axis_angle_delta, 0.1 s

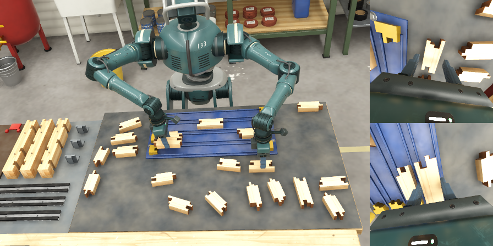R 461 -98 71, 0 15 -99, 100 1 1, 43. L 565 304 58, 1 0 -100, 100 2 1, 59. Base. Camera 1688 226 1332, -72 -14 -68, -8 99 -12

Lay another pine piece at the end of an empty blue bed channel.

right position: 0.0 -0.1 -0.2; rotation: 0.18 0.11 -0.98 0.1; gripper: 3.4
left position: 0.0 0.0 0.0
base: 0.0 0.0 0.0
